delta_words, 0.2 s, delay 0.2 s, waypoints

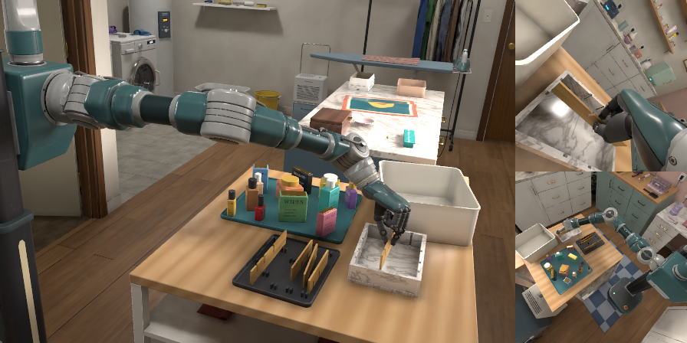R 328 544 978, 1 97 -24, 92 -10 -38, 0, tips 17 39 124, 16 53 125, 6 45 63, -10 43 55, -22 42 50. Base. Camera 618, 2 37 93, 100 -4 0

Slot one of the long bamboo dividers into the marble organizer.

R up 5 tipaway 0t502510497i501490496m500499500r500499500l501500501 B500500500
